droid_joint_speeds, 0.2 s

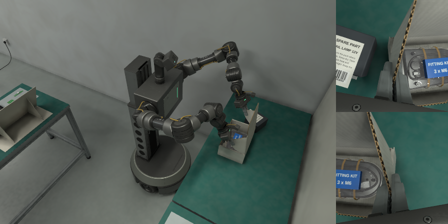R joints 119 22 -104 106 -70 -5 -21, 605 -118 932, 52 11 -85, 26 -97 3, 2. L joints 121 27 -107 107 -66 -4 -28, 612 158 933, 51 -13 -85, -30 -95 -4, 2. Torso joints 548. Base. Camera 710 -1060 2097, -35 61 -71, 88 47 -3

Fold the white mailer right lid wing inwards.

[0.22, -0.38, -0.34, 0.04, 0.03, -0.06, 1.08, 0.99, 0.02, -0.30, 0.00, 0.10, -0.25, -0.24, 1.03, 1.00, -0.004, 0.000, 0.000, 0.00]
